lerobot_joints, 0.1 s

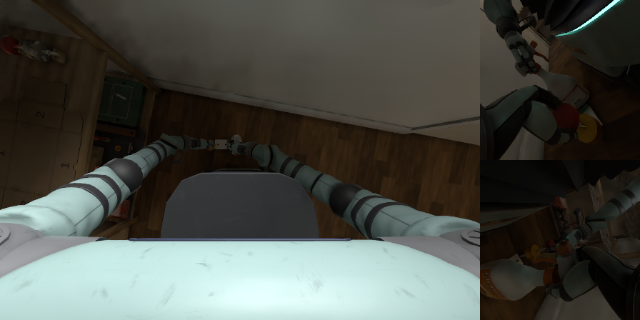R joints 28 13 -52 62 -122 10 86, 348 14 231, 39 10 -92, -2 99 10, 24, tips 14 20 105, 19 58 106, 3 55 104. L joints 38 18 -47 24 -61 45 21, 346 165 161, 7 -10 -99, -9 99 -11, 44, tips 13 -11 104, 18 -68 105, 4 -67 105. Torso joints 23. Base. Head 0 62. Camera 285 1 1034, -1 0 -100, 0 -100 0
{"right_j1.pos": 27.7, "right_j2.pos": 13.0, "right_j3.pos": -52.0, "right_j4.pos": 62.2, "right_j5.pos": -122.3, "right_j6.pos": 9.8, "right_j7.pos": 86.0, "right_grip.pos": 30, "right_thumb_x.pos": 14.1, "right_thumb_y.pos": 19.7, "right_thumb_z.pos": 104.6, "right_index_x.pos": 19.1, "right_index_y.pos": 58.2, "right_index_z.pos": 105.6, "right_middle_x.pos": 3.2, "right_middle_y.pos": 55.1, "right_middle_z.pos": 104.4, "left_j1.pos": 38.3, "left_j2.pos": 17.7, "left_j3.pos": -47.2, "left_j4.pos": 24.1, "left_j5.pos": -60.9, "left_j6.pos": 44.5, "left_j7.pos": 20.5, "left_grip.pos": 54, "left_thumb_x.pos": 13.2, "left_thumb_y.pos": -11.2, "left_thumb_z.pos": 104.4, "left_index_x.pos": 17.5, "left_index_y.pos": -67.7, "left_index_z.pos": 105.4, "left_middle_x.pos": 3.5, "left_middle_y.pos": -67.4, "left_middle_z.pos": 105.0, "t1.pos": 22.8, "forward.pos": 0.0, "left.pos": 0.0, "turn_left.pos": 0.0, "pan.pos": 0.0, "tilt.pos": 62.0}

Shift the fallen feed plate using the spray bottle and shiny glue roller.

{"right_j1.pos": 27.4, "right_j2.pos": 12.2, "right_j3.pos": -51.6, "right_j4.pos": 61.7, "right_j5.pos": -121.9, "right_j6.pos": 9.0, "right_j7.pos": 85.9, "right_grip.pos": 11, "right_thumb_x.pos": 17.1, "right_thumb_y.pos": 51.8, "right_thumb_z.pos": 92.3, "right_index_x.pos": 16.9, "right_index_y.pos": 36.0, "right_index_z.pos": 97.5, "right_middle_x.pos": 3.9, "right_middle_y.pos": 45.4, "right_middle_z.pos": 100.3, "left_j1.pos": 39.9, "left_j2.pos": 16.6, "left_j3.pos": -50.1, "left_j4.pos": 20.5, "left_j5.pos": -56.0, "left_j6.pos": 45.4, "left_j7.pos": 17.6, "left_grip.pos": 35, "left_thumb_x.pos": 15.6, "left_thumb_y.pos": -49.1, "left_thumb_z.pos": 91.5, "left_index_x.pos": 16.6, "left_index_y.pos": -44.4, "left_index_z.pos": 100.3, "left_middle_x.pos": 5.1, "left_middle_y.pos": -53.3, "left_middle_z.pos": 101.0, "t1.pos": 23.3, "forward.pos": 0.1, "left.pos": 0.0, "turn_left.pos": 0.0, "pan.pos": 0.0, "tilt.pos": 62.0}
